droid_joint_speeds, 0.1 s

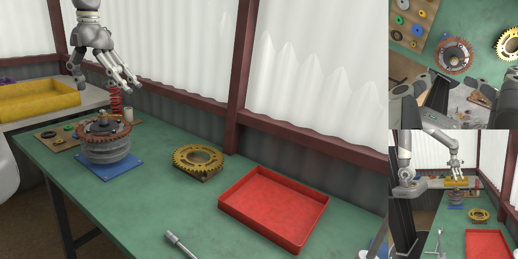R joints -17 2 8 122 -18 66 63, 422 165 1015, 0 0 -100, 55 -83 0, 63, tips 0 -54 176, 30 121 160, 0 33 162, -30 121 160. Torso joints 705. Base. Camera 140 -581 1243, 61 66 -44, 75 -66 5

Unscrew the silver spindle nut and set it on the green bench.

[-0.03, 0.11, -0.05, 0.08, 0.11, -0.26, 1.79, 0.70, 0.000, 0.037, -0.056, 0.000, 0.000, 0.000, 0.000, -0.011, -0.001, 0.000, 0.000, 0.000, 0.000, 0.000, 0.000, 0.00]
